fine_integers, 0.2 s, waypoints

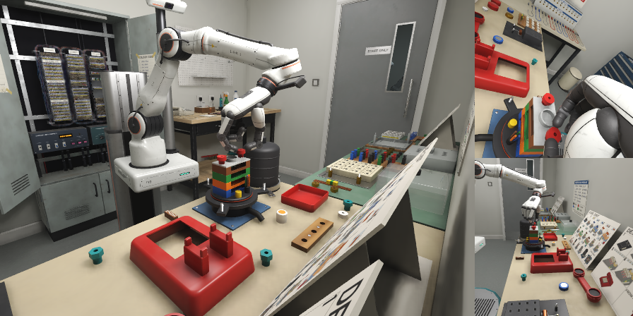R 590 90 171, -1 -4 -100, -32 -95 4, 10, tips 24 44 155, 25 88 157, 9 62 105, -14 57 94, -30 56 84. Base. Camera 1123 -361 361, -74 61 -29, 63 77 1
59022,8987,17082,30589,-4994,-34,976,2449,4403,15507,2479,8844,15718,925,6173,10493,-1374,5659,9378,-3047,5573,8413,0,0,0

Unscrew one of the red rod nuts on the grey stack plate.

58854,9021,16964,30626,-4915,-191,576,2428,4617,15499,2541,8489,15703,879,6195,10474,-1377,5664,9380,-3013,5593,8359,0,1,0
